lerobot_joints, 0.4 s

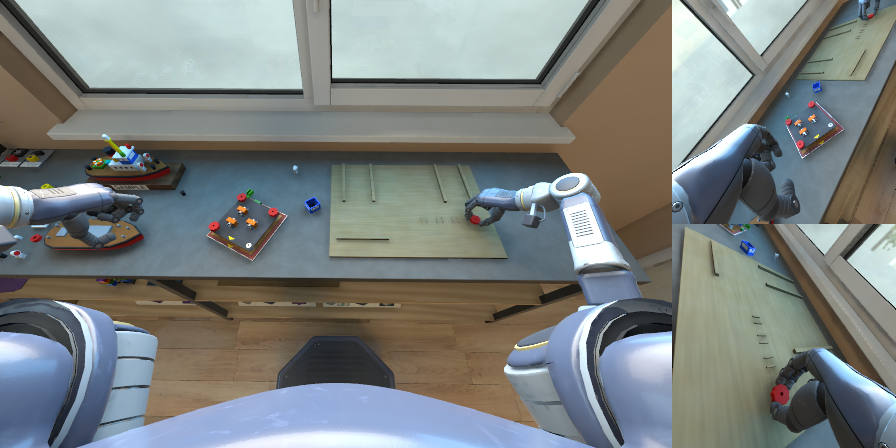R joints 70 57 -69 56 86 -72 -70, 509 -438 25, 0 0 -100, 71 70 0, 23, tips 16 27 124, 23 65 125, 7 65 125, -10 40 61, -21 40 55. L joints 102 64 -59 106 92 -94 -31, 344 420 232, 0 -1 -100, -88 48 0, 21, tips 17 -22 107, 17 -72 108, 6 -43 74, -10 -40 66, -21 -39 60. Torso joints 565. Base. Head 0 57. Camera 102 0 632, 54 0 -84, 0 -100 0
{"right_j1.pos": 69.7, "right_j2.pos": 57.0, "right_j3.pos": -68.9, "right_j4.pos": 56.4, "right_j5.pos": 86.2, "right_j6.pos": -72.0, "right_j7.pos": -69.8, "right_grip.pos": 24, "right_thumb_x.pos": 15.6, "right_thumb_y.pos": 27.0, "right_thumb_z.pos": 124.1, "right_index_x.pos": 23.4, "right_index_y.pos": 64.8, "right_index_z.pos": 125.1, "right_middle_x.pos": 6.6, "right_middle_y.pos": 65.2, "right_middle_z.pos": 124.7, "right_ring_x.pos": -9.5, "right_ring_y.pos": 40.3, "right_ring_z.pos": 61.0, "right_little_x.pos": -21.0, "right_little_y.pos": 40.0, "right_little_z.pos": 55.2, "left_j1.pos": 102.2, "left_j2.pos": 63.8, "left_j3.pos": -59.0, "left_j4.pos": 106.2, "left_j5.pos": 91.5, "left_j6.pos": -93.8, "left_j7.pos": -31.0, "left_grip.pos": 21, "left_thumb_x.pos": 17.0, "left_thumb_y.pos": -22.2, "left_thumb_z.pos": 106.6, "left_index_x.pos": 16.7, "left_index_y.pos": -72.0, "left_index_z.pos": 107.5, "left_middle_x.pos": 6.1, "left_middle_y.pos": -43.4, "left_middle_z.pos": 74.2, "left_ring_x.pos": -9.7, "left_ring_y.pos": -40.2, "left_ring_z.pos": 66.3, "left_little_x.pos": -21.4, "left_little_y.pos": -39.1, "left_little_z.pos": 59.7, "t1.pos": 564.9, "forward.pos": 0.0, "left.pos": 0.0, "turn_left.pos": 0.0, "pan.pos": 0.0, "tilt.pos": 57.3}

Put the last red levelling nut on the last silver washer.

{"right_j1.pos": 70.5, "right_j2.pos": 58.9, "right_j3.pos": -67.9, "right_j4.pos": 59.6, "right_j5.pos": 86.2, "right_j6.pos": -74.6, "right_j7.pos": -66.6, "right_grip.pos": 8, "right_thumb_x.pos": 16.2, "right_thumb_y.pos": 37.7, "right_thumb_z.pos": 121.5, "right_index_x.pos": 22.6, "right_index_y.pos": 59.4, "right_index_z.pos": 123.9, "right_middle_x.pos": 5.5, "right_middle_y.pos": 58.7, "right_middle_z.pos": 123.1, "right_ring_x.pos": -10.0, "right_ring_y.pos": 40.8, "right_ring_z.pos": 57.4, "right_little_x.pos": -21.1, "right_little_y.pos": 41.1, "right_little_z.pos": 52.2, "left_j1.pos": 102.2, "left_j2.pos": 63.8, "left_j3.pos": -59.0, "left_j4.pos": 106.2, "left_j5.pos": 91.5, "left_j6.pos": -93.8, "left_j7.pos": -31.0, "left_grip.pos": 22, "left_thumb_x.pos": 17.3, "left_thumb_y.pos": -22.5, "left_thumb_z.pos": 106.7, "left_index_x.pos": 16.7, "left_index_y.pos": -72.1, "left_index_z.pos": 107.6, "left_middle_x.pos": 6.1, "left_middle_y.pos": -43.2, "left_middle_z.pos": 74.7, "left_ring_x.pos": -9.8, "left_ring_y.pos": -40.5, "left_ring_z.pos": 66.7, "left_little_x.pos": -21.1, "left_little_y.pos": -38.4, "left_little_z.pos": 58.9, "t1.pos": 565.0, "forward.pos": 0.0, "left.pos": 0.0, "turn_left.pos": 0.0, "pan.pos": 0.0, "tilt.pos": 57.3}
